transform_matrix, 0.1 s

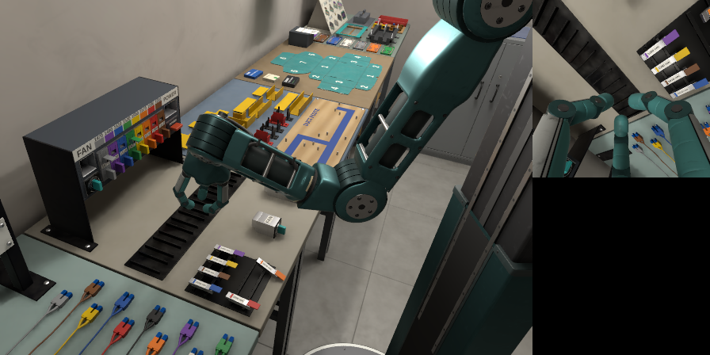R 467 -111 148, 18 -17 -97, 12 98 -15, 22, tips 0 -19 153, 16 9 152, -17 10 153. Base. Camera 395 551 684, -8 -81 -58, -100 4 7
matrix: -0.976 0.124 0.181 0.467 0.093 0.981 -0.169 -0.111 -0.198 -0.148 -0.969 0.148; gripper: 0.022; thumb: 0.000 -0.019 0.153; index: 0.016 0.009 0.152; middle: -0.017 0.010 0.153
base: 0.000 0.000 0.000

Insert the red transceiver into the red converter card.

matrix: -0.992 0.052 0.117 0.440 0.039 0.993 -0.107 -0.067 -0.122 -0.102 -0.987 0.130; thumb: 0.000 -0.019 0.152; index: 0.017 0.009 0.152; middle: -0.018 0.010 0.153
